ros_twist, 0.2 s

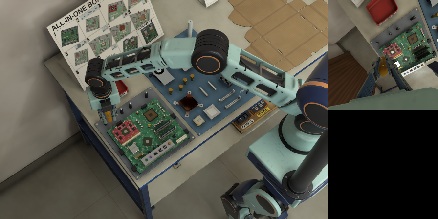R 502 428 145, 0 1 -100, -32 -95 -1, 18. Base. Camera -184 678 1521, 38 -27 -88, -61 -80 -2

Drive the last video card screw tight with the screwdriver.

twist: {linear: {x: 0.000, y: 0.002, z: 0.001}, angular: {x: 0.00, y: -0.03, z: 2.03}}
gripper: {position: 0.000}
cmd_vel: {linear: {x: 0.000, y: 0.000}, angular: {z: 0.00}}
